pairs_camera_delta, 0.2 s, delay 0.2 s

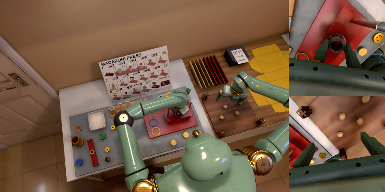R 469 22 1135, 5 44 89, 99 10 -11, 110. L 199 85 1183, 14 36 92, 62 69 -37, 40. Base. Camera 1240, -5 -43 -90

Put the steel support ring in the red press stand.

R: position x=+0 y=+0 z=+0 | L: position x=+0 y=+4 z=+7 grip=-13 | base forward=+0 left=+0 turn_left=+0.0
